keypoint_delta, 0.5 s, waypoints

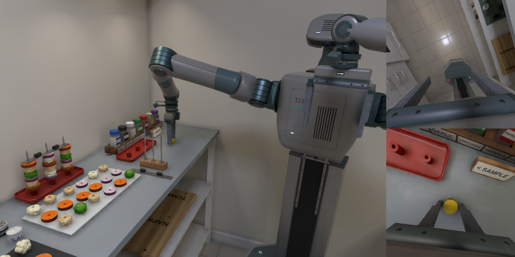R -108 546 1387, 0 100 0, 19 0 98, 58. L 396 234 717, 0 100 0, -80 0 60, 128. Base. Camera 563, 1 32 95, 100 -2 0

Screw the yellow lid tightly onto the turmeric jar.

R497490502506500521497501477 L500500500 B499500500
